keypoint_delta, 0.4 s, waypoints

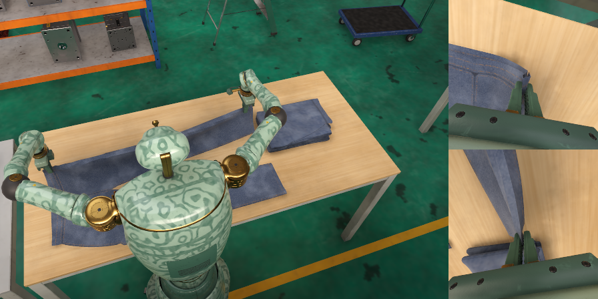R 134 1310 1282, -1 100 1, -32 -1 95, 5. L -759 1345 922, -1 100 0, -32 0 95, 7. Base. Camera 1437, 2 79 62, 100 -2 0

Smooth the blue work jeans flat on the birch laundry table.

R517452457501500495498500503 L508466473501500495498500504 B500500500
